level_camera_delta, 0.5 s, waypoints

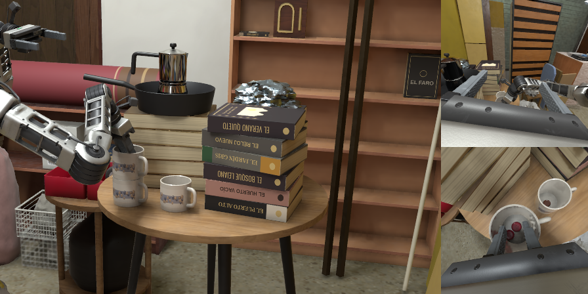R -263 487 1680, 33 87 36, 74 0 -67, 34. L -497 170 1719, 91 7 -41, -42 17 -89, 110. Camera 652, 1 27 96, 100 -3 0

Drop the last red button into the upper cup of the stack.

R499473499
